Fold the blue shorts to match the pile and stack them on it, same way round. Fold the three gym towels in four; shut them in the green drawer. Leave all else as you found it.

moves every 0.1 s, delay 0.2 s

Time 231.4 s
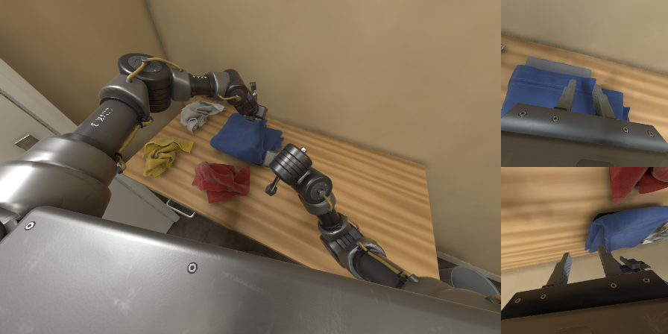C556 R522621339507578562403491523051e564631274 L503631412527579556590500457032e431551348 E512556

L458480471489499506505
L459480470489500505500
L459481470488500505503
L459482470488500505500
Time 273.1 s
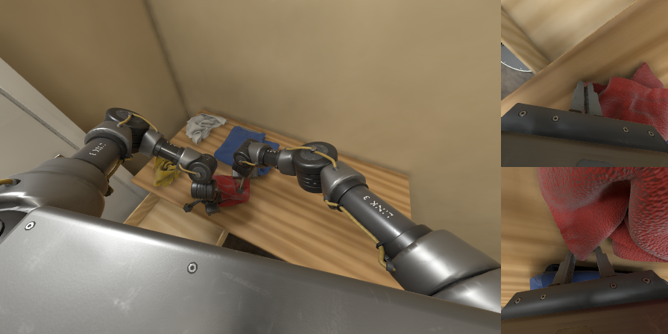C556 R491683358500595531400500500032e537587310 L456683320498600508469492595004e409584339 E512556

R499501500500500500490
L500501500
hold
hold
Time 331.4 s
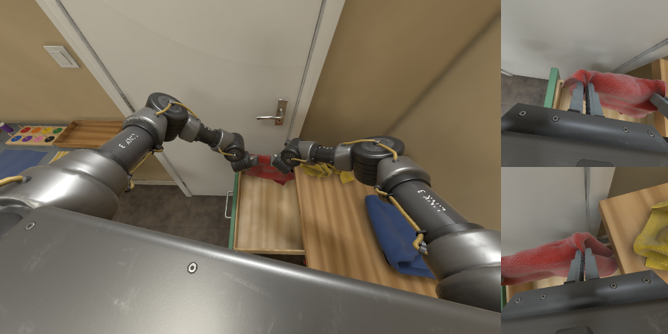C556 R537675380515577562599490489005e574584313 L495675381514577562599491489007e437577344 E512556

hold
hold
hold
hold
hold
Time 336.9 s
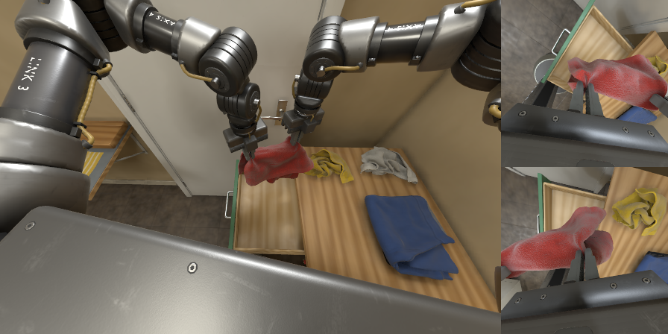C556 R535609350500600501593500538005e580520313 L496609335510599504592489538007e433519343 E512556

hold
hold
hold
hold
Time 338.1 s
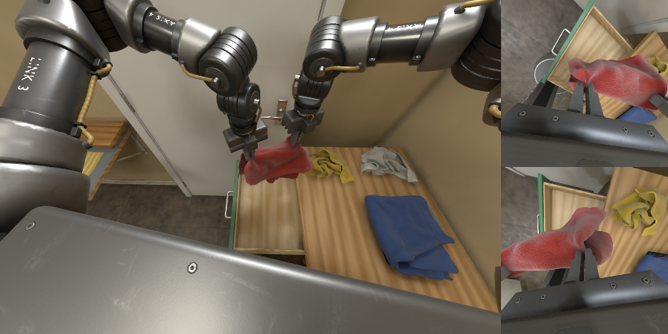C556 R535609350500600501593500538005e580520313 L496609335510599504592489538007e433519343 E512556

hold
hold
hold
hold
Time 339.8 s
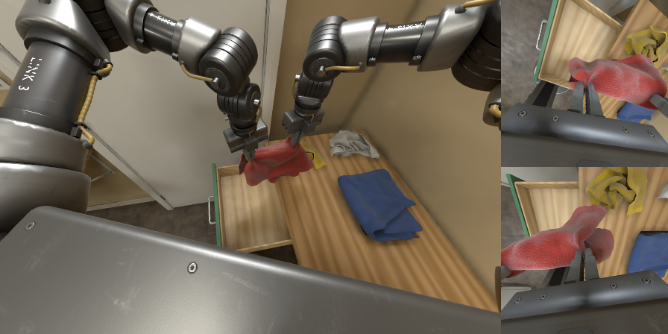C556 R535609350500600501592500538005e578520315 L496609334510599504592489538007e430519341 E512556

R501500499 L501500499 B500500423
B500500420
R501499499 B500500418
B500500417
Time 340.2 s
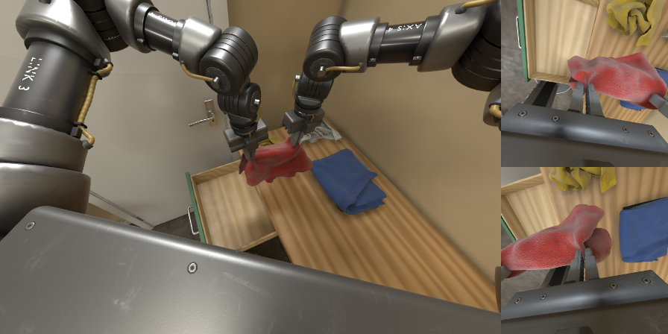C556 R535609350500600500593500538005e578520315 L496609334510599504592489538007e429519341 E512556

B500500417
B500500417
B500500418
B500500422
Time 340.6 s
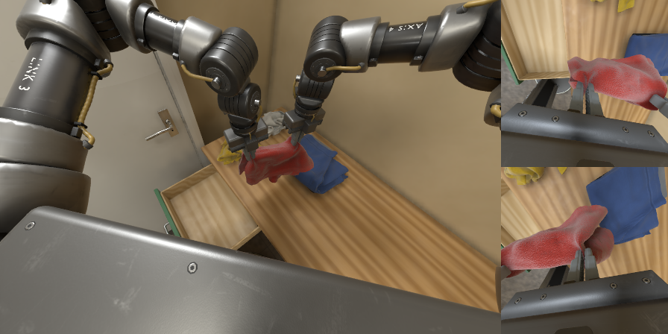C556 R535609350500600500593500538005e578520316 L496609334510599504592489538007e429519341 E512556

B500500426
B500500429
B500500433
R499500500 B500500439
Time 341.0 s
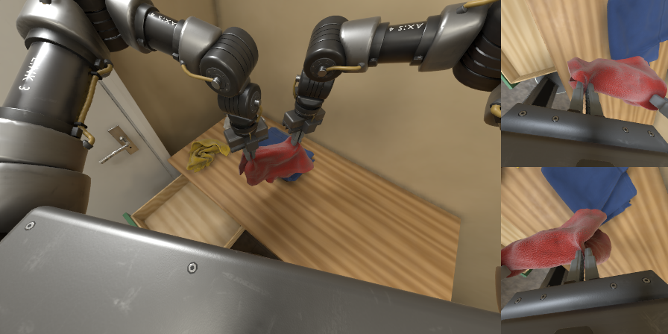C556 R535609350500600500593500538005e578520315 L496609334510599504592489538007e430519341 E512556

B500500446
B500500452
B500500459
R499499500 B500500467
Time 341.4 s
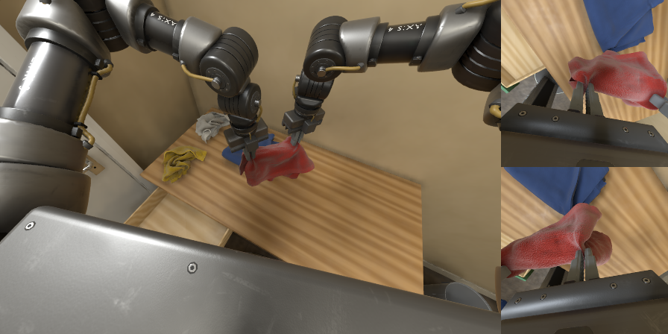C556 R535610350500600500593500538005e580520313 L496609334510599504592489538007e433519343 E512556

B500500475
R498499500 L498500500 B500500483
B500500492
hold
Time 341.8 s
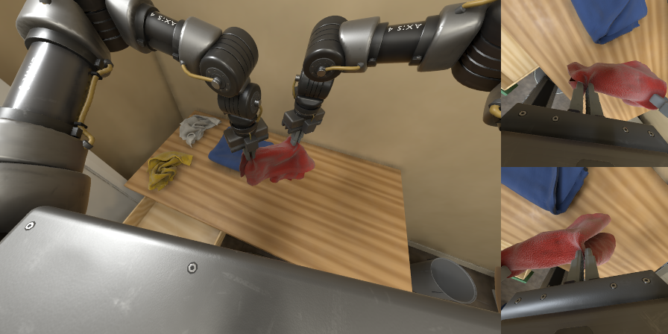C556 R535609350500600500593500538005e579520314 L496609335510599504592489538007e432519342 E512556

hold
hold
R500500500
L500499499
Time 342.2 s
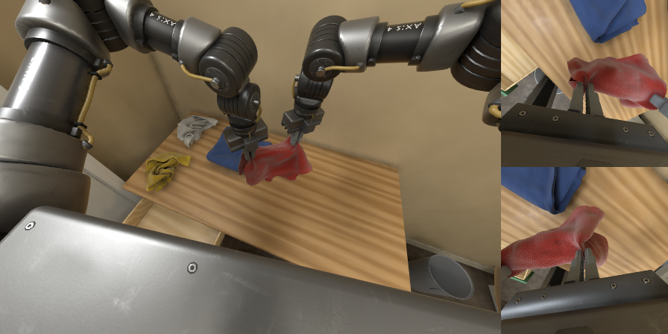C556 R535609350500600500593500538005e580520313 L496609335510599504592489538007e433519343 E512556

hold
hold
hold
hold
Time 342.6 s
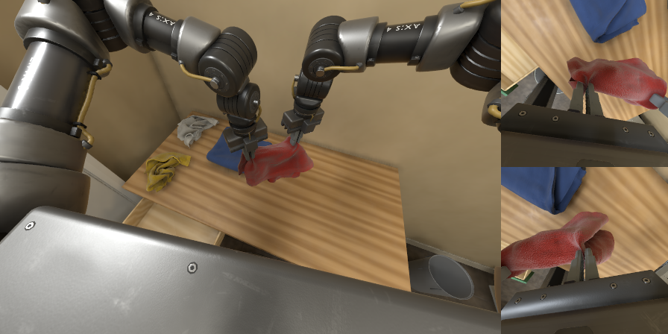C556 R534609350500600500593500538005e580520313 L496609334510599504592489538007e432519343 E512556

hold
hold
hold
hold
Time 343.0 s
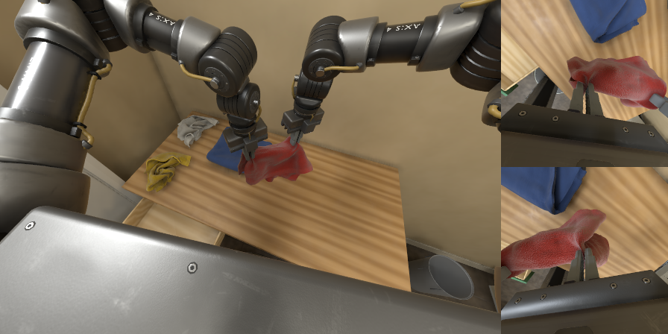C556 R534609350500600500593500538005e580520313 L496609334510599504592489538007e432519343 E512556

hold
hold
hold
hold
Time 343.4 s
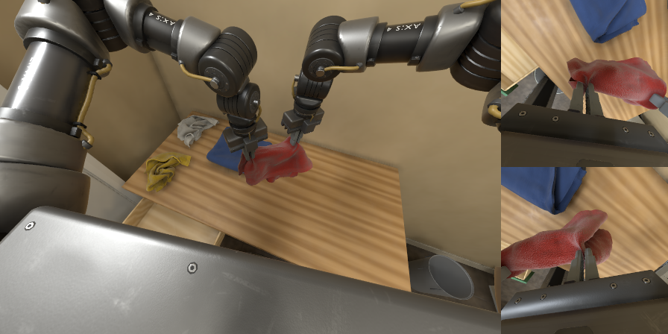C556 R534609350500600500593500538005e580520313 L496609334510599504592489538007e433519343 E512556

hold
hold
hold
hold
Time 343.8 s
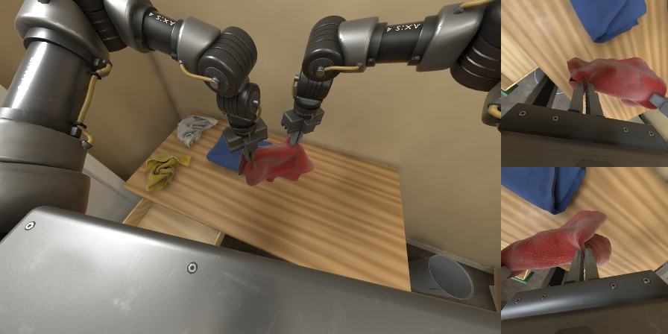C556 R534609350500600500593500538005e580520313 L496609334510599504592489538007e433519343 E512556

hold
hold
hold
hold
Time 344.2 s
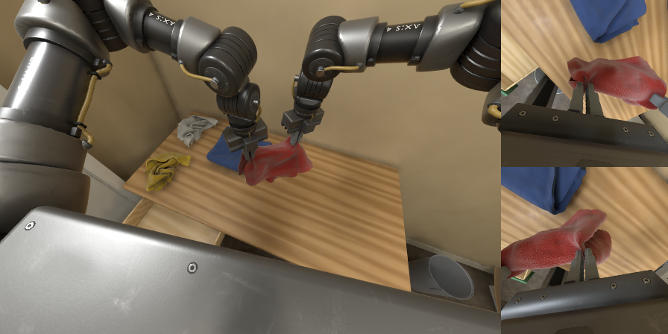C556 R534609350500600500593500538005e580520313 L496609334510599504592489538007e433519343 E512556

hold
hold
hold
hold
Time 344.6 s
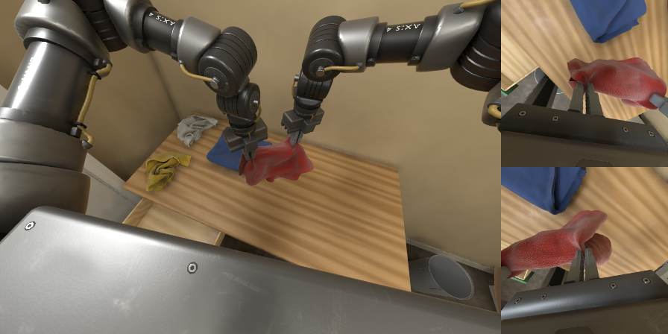C556 R534609350500600500593500538005e580520313 L496609334510599504592489538007e433519343 E512556

hold
hold
hold
hold
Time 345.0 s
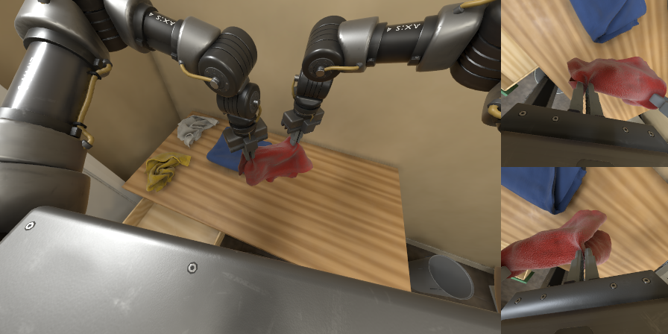C556 R534609350500600500593500538005e580520313 L496609334510599504592489538007e433519343 E512556

hold
hold
hold
hold
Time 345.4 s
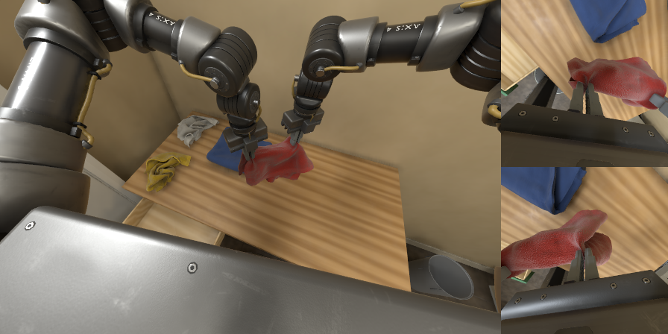C556 R534609350500600500593500538005e580520313 L496609334510599504592489538007e433519343 E512556

hold
hold
hold
hold
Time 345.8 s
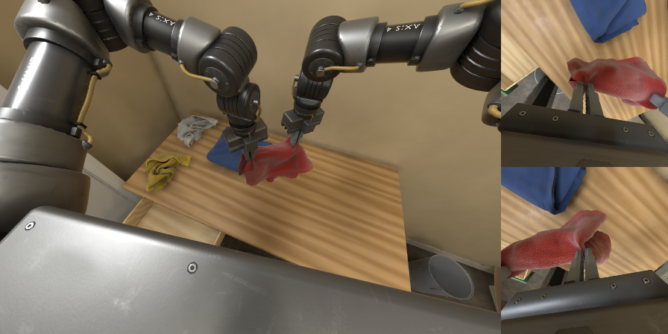C556 R534609350500600500593500538005e580520313 L496609334510599504592489538007e433519343 E512556

hold
hold
hold
hold
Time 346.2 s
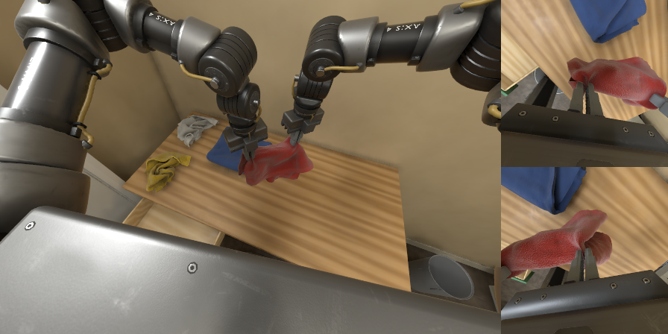C556 R534609350500600500593500538005e580520313 L496609334510599504592489538007e433519343 E512556

hold
hold
hold
hold
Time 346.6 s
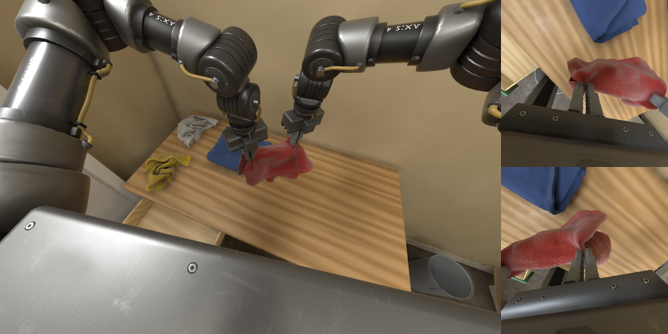C556 R534609350500600500593500538005e580520313 L496609334510599504592489538007e433519343 E512556

hold
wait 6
R502501502500499500500 L504501500500499500500
R504502505500497500500 L508503501499497499500
R507504508500495500500 L512504501499494499500
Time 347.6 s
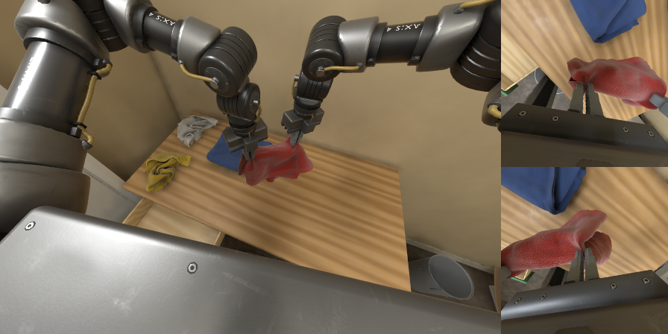C556 R534609350500600500593500538005e580520313 L496609334510599504592489538007e433519343 E512556

R508505510500493500500 L515505502498492498500
R509506512500491501500 L518506501498491497500
R510506513499489501500 L519506502498490497500
R511506514499489500500 L520507502498489497500
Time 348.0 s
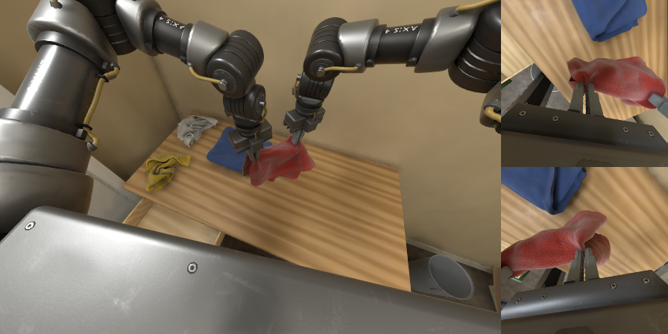C556 R537611353500600500590500544005e580521314 L500611335512599503588488545007e436521343 E512556

R511507514500489500500 L521507502498489497500
R511507514500489500500 L521507502498489497500
R511506514500488501500 L521507502497489497500
R511506514500488501500 L521507502497489497500
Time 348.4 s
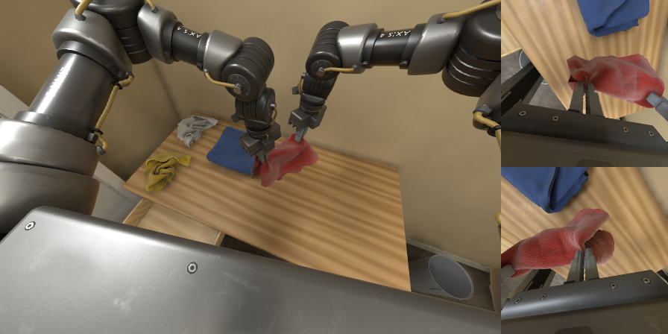C556 R541614359499600499582501557005e579523314 L509613336515599502580486558006e441525344 E512556

R511507514500489500500 L521507502498489497500
R511507514500489500500 L521507502498490497500
R511507514500489500500 L521507502498489497500
R509508513500489501500 L520508501498489497500
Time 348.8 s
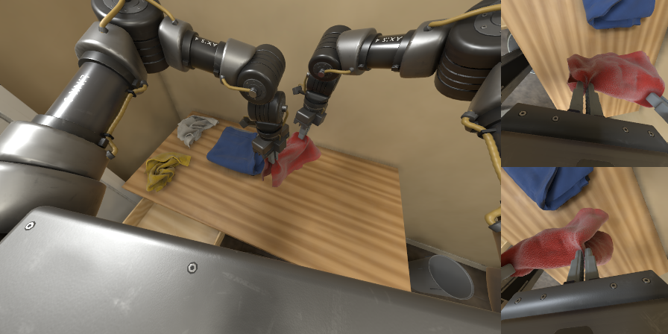C556 R546617365498600498572502570005e577525315 L517617337519598501569486571006e447530345 E512556

R507510510500489500500 L518510499498489497500e513509499
R504513505500490500500 L513514495497490497500
R498517499500490500500 L508517491498491497500
R493520494500491500500 L503520487498491496500
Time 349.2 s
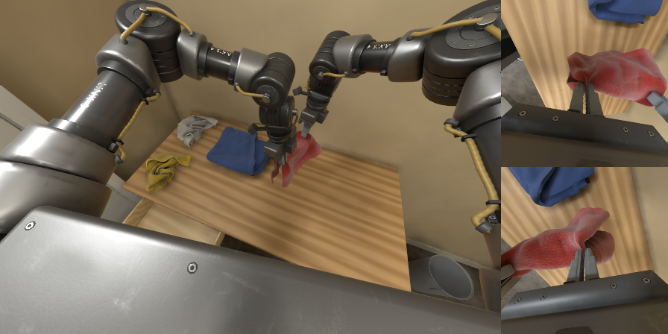C556 R550620370498600498560503580005e574528317 L526620337522597501557486581006e452534345 E512556

R489523490500491500500 L499523484498492496500
R487525488500492500500 L497525482498492496500
R487525487500492500500 L497525481498492496500
R488525485500492500500 L498525481498492496500
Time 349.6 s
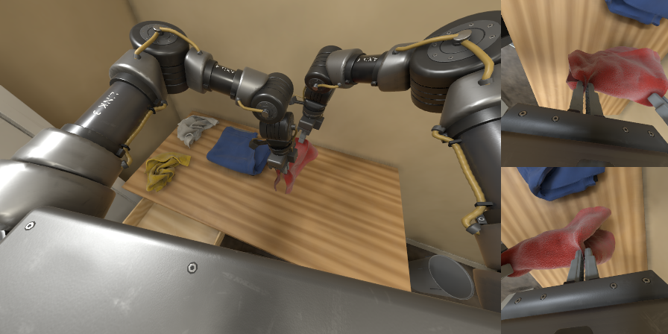C556 R548628368498600497549503587005e574533318 L527628332527596501546486588006e452542346 E512556

R491524485500492500500 L498525481498493496500
R495523484500495500500 L500523481498495495500
R499521483 L501521481498498495500
R503518483 L504518482498500495500e498521498
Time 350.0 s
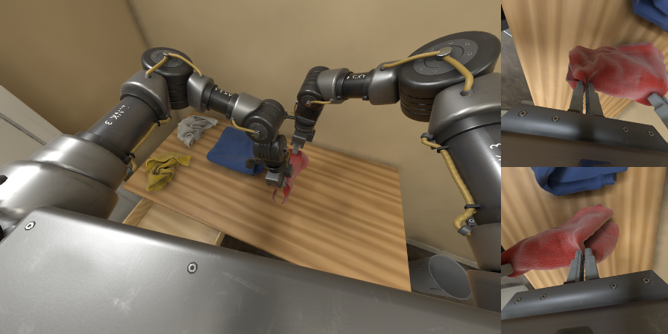C556 R543640362499600497538503592005e574540319 L527640324533594501534487593006e450556346 E512556

R507516484 L507516484498500496500e501517498
R512513486 L512514485499500497500
R515512487e522511497 L515512487
R517510488e523514495 L517510488
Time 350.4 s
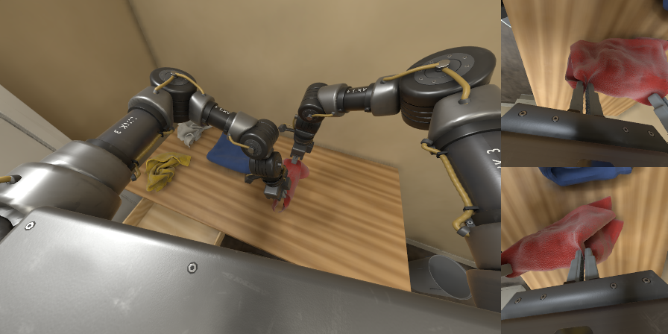C556 R544647356499600497538503592005e578542318 L528647317539592499533487594006e450562346 E512556

R519510489 L519509490
R519511490500499500500 L519511490
R519511491 L519511491
R518514491 L518514491
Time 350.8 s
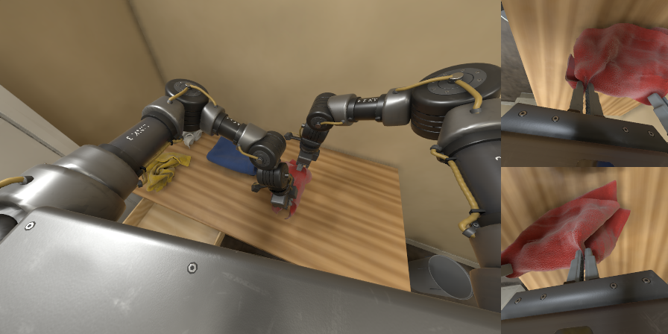C556 R550652351499600497538503592005e587547317 L535652312540592499533487594006e457567343 E512556

R518515492 L518515492
R518516493 L518516493
R518516494 L517516493
R515517494 L515516493
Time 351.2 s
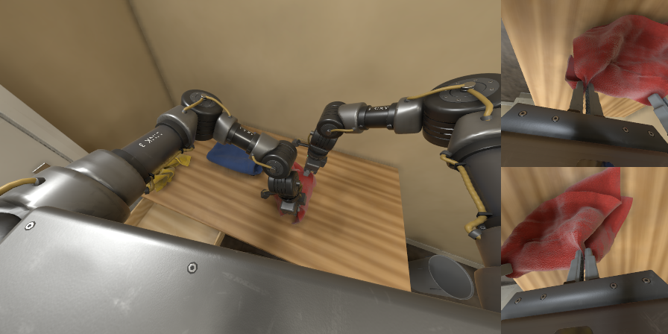C556 R558657347499600497538503593005e593550314 L543657309540592499533487594006e465572340 E512556

R513516494 L513516494
R512515495e511516494 L511516496e512509492
R510515496 L510515496
R510515496 L510514496
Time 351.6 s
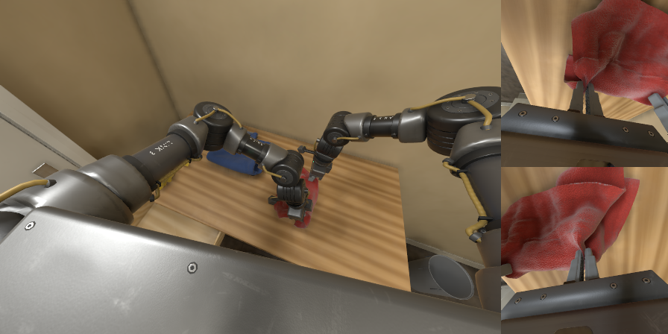C556 R564664345499600497538503593005e598555312 L549664306540592499533487594006e471578336 E512556

R508514496 L509514496
R508512497 L507513497
R507511497 L506511497
R505509498 L505509497
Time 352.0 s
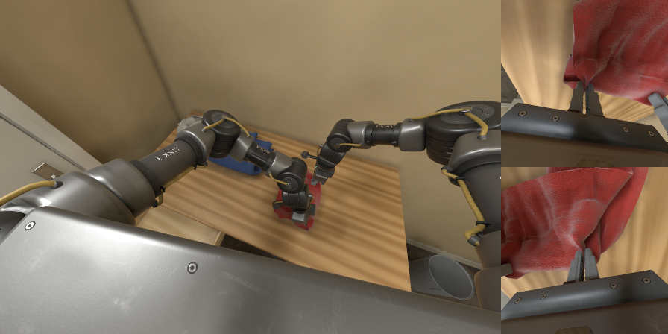C556 R568670343499600497538503593005e601560311 L553670304539592499533487594006e475582332 E512556

R504507498 L504507498
R502504499 L502504500
hold
hold
